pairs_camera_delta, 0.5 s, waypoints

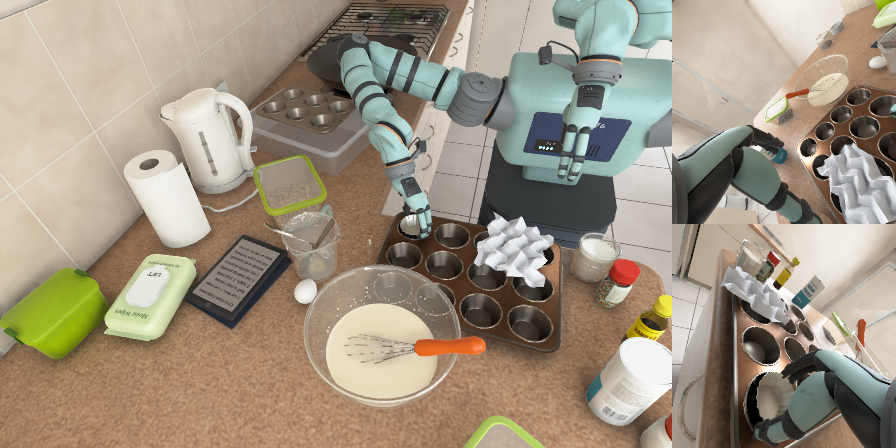R 175 -1 898, 9 71 70, 37 63 -68, 60, tips 13 2 104, 18 74 105, 3 75 105. L 382 -114 678, 9 71 70, 35 -68 65, 81, tips 13 11 103, 17 -89 104, 3 -90 105. Camera 1589, -9 -71 -70

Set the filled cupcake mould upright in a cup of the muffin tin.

R: position x=+0 y=+0 z=+0 grip=+18 thumb thumb_x=+0 thumb_y=-9 thumb_z=+0 index index_x=+0 index_y=+10 index_z=+0 middle middle_x=+0 middle_y=+10 middle_z=+0 | L: position x=+0 y=+0 z=+0 thumb thumb_x=+0 thumb_y=+0 thumb_z=+0 index index_x=+0 index_y=+0 index_z=+0
